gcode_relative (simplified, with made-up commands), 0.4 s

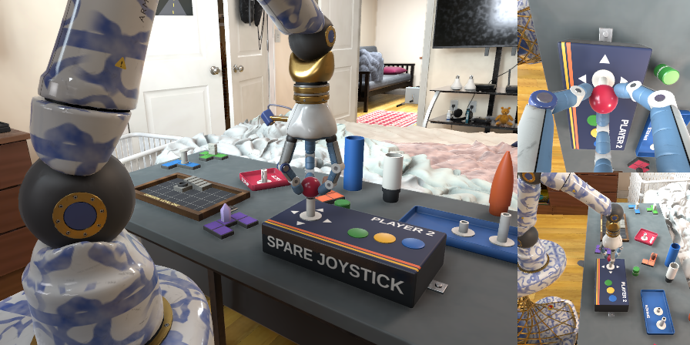R 410 -179 124, 1 0 -100, 68 -73 0, 31, tips 0 -24 146, 21 11 145, -21 11 146. Base. Camera -249 -310 367, 90 31 -31, 32 -95 -4

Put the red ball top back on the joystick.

G91 G1 X0.0 Y0.1 Z-0.1 A0.3 B0.1 C-46.1 S16.3
